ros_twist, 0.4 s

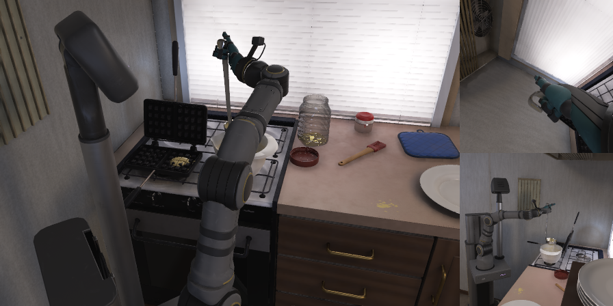R 294 425 407, -74 62 28, 58 79 -21, 0, tips 53 81 67, 19 39 47, 4 39 46. Camera -168 -510 730, 42 74 -52, 86 -50 -3

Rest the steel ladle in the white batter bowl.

twist: {linear: {x: 0.024, y: -0.006, z: 0.003}, angular: {x: -0.02, y: 0.05, z: -0.02}}
gripper: {position: 0.000}
thumb: {thumb_x: 0.000, thumb_y: 0.000, thumb_z: 0.000}
index: {index_x: 0.000, index_y: 0.000, index_z: 0.000}
middle: {middle_x: 0.000, middle_y: 0.000, middle_z: 0.000}
